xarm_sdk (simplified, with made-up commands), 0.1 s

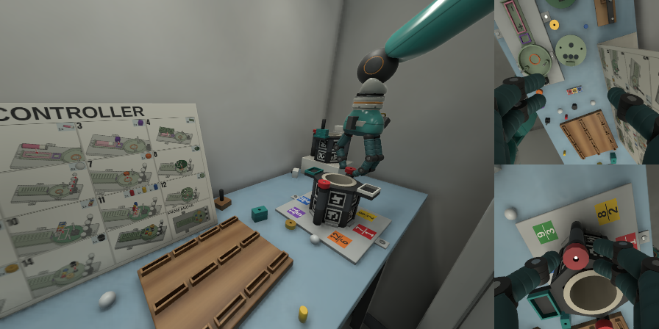R 260 -559 131, 1 1 -100, -90 43 -1, 32, tips 0 -25 145, 12 24 147, -12 24 147. L 478 165 293, 0 0 -100, 87 -50 0, 62, tips 0 40 145, 12 -39 146, -12 -39 146. Base. Head -46 20. Camera 173 -67 290, 65 -67 -34, -72 -70 0
right.set_servo_cartesian([259.9, -558.9, 131.0, -179.7, 1.0, -115.6])
right.set_gripper_position(216)
right.move_thumb(0.0, -24.9, 145.1)
right.move_index(11.5, 24.3, 146.9)
right.move_middle(-11.5, 24.2, 146.7)
left.set_servo_cartesian([477.8, 165.0, 292.6, -180.0, 0.2, 60.2])
left.set_gripper_position(419)
left.move_thumb(0.0, 40.2, 145.3)
left.move_index(11.5, -38.9, 146.4)
left.move_middle(-11.5, -39.3, 146.5)
base.move(0.0, 0.0, 0.0)
head.move(-45.8, 20.1)

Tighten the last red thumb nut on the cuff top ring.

right.set_servo_cartesian([260.2, -558.7, 130.9, -179.7, 1.0, -115.6])
right.set_gripper_position(209)
right.move_thumb(0.0, -24.1, 145.2)
right.move_index(11.5, 22.7, 147.0)
right.move_middle(-11.5, 22.6, 146.7)
left.set_servo_cartesian([477.9, 165.0, 292.6, -180.0, 0.2, 60.2])
left.set_gripper_position(422)
left.move_thumb(0.0, 40.7, 145.6)
left.move_index(11.5, -39.3, 146.4)
left.move_middle(-11.5, -39.6, 146.5)
